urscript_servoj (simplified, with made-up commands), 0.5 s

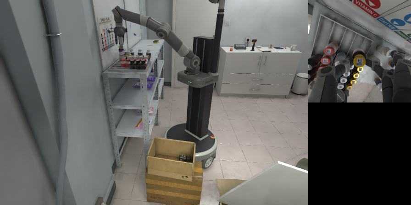R joints 12 41 -59 47 -18 124 13, 531 -426 1271, -9 -19 -98, -36 -91 21, 28, tips 0 -28 176, 30 97 176, 0 24 178, -30 105 172. Torso joints 743. Base. Camera 1325 1140 1577, -53 -72 -46, -80 60 -3
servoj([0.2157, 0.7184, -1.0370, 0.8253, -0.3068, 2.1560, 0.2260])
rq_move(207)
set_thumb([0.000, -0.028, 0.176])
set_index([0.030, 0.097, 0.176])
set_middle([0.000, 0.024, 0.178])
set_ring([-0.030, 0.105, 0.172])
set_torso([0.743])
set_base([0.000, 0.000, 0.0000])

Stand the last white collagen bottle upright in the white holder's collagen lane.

servoj([0.1399, 0.7244, -1.0378, 1.0315, -0.1875, 1.9224, 0.3450])
rq_move(233)
set_thumb([0.000, -0.020, 0.173])
set_index([0.030, 0.096, 0.176])
set_middle([0.000, 0.012, 0.174])
set_ring([-0.030, 0.109, 0.170])
set_torso([0.744])
set_base([0.000, 0.000, 0.0001])
